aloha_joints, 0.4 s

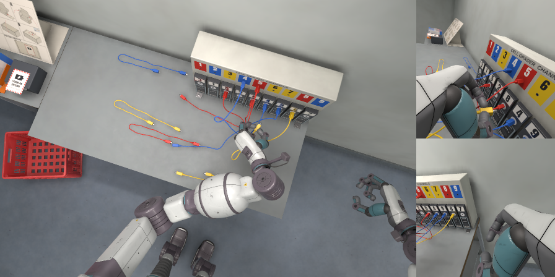R joints 45 73 -44 97 101 -46 19, 650 -402 263, -8 59 -81, 100 5 -7, 13, tips 24 35 133, 26 82 135, 9 54 92. L joints 38 1 -43 98 -36 -107 128, 723 -6 218, 73 -6 -69, -7 -100 1, 1, tips 23 -40 133, 27 -67 137, 9 -55 79. Torso joints 567. Base. Camera 463 57 1286, 14 7 -99, 43 -90 -1
[0.655, 0.018, -0.752, 1.703, -0.635, -1.859, 2.234, 0.01, 0.023, -0.040, 0.133, 0.027, -0.067, 0.137, 0.009, -0.055, 0.079, 0.792, 1.281, -0.769, 1.700, 1.767, -0.796, 0.330, 0.11, 0.024, 0.035, 0.133, 0.026, 0.082, 0.135, 0.009, 0.054, 0.092, 0.567, 0.000, 0.000, 0.000]

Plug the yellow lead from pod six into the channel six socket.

[0.813, -0.162, -0.634, 1.388, -0.721, -2.020, 2.282, 0.00, 0.026, -0.057, 0.125, 0.031, -0.050, 0.125, 0.009, -0.055, 0.080, 0.789, 1.283, -0.768, 1.699, 1.772, -0.794, 0.325, 0.11, 0.024, 0.034, 0.133, 0.026, 0.082, 0.135, 0.009, 0.054, 0.093, 0.567, 0.000, 0.000, 0.000]
